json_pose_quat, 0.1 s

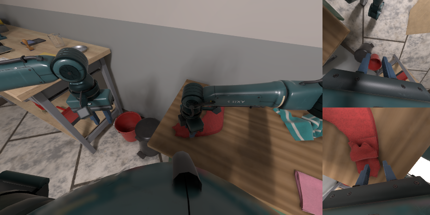R 404 -68 848, 7 -13 -99, -93 -38 -2, 38. L 334 253 949, 0 0 -100, -27 96 0, 34. Base. Camera 108 12 1295, 67 10 -73, 15 -99 0
{"right": {"position": [0.404, -0.068, 0.848], "rotation": [0.034, 0.828, -0.556, 0.066], "gripper": 0.038}, "left": {"position": [0.334, 0.253, 0.949], "rotation": [0.001, 0.135, -0.991, -0.001], "gripper": 0.034}, "base": [0.000, 0.000, 0.000]}

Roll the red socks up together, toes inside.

{"right": {"position": [0.401, -0.063, 0.829], "rotation": [0.032, 0.828, -0.556, 0.068]}, "base": [0.000, 0.000, -0.001]}
